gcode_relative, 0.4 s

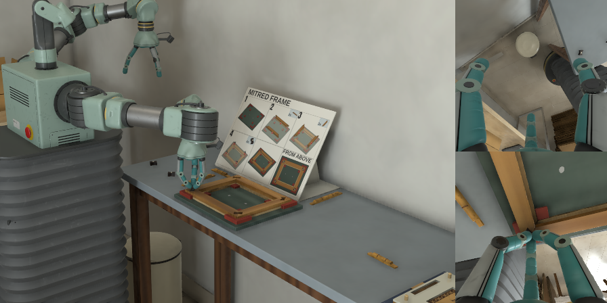R 339 -312 51, 1 0 -100, -71 -71 0, 3, tips 0 -8 146, 9 5 147, -8 5 147. L 521 242 291, 0 0 -100, 0 -100 0, 142, tips 0 82 147, 71 -41 147, -71 -41 147. Base. Camera -767 -1906 816, 58 75 -32, 79 -61 1

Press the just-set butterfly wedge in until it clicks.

T1 G91 G1 X-0.5 Y1.1 Z-12.6 A0.0 B0.0 C0.0 S0.0
T1 M100 (thumb) 0.0 4.3 -1.4
T1 M100 (index) -5.0 -3.0 -2.8
T1 M100 (middle) 5.6 -2.9 -2.7
T2 G91 G1 X-0.5 Y0.6 Z0.2
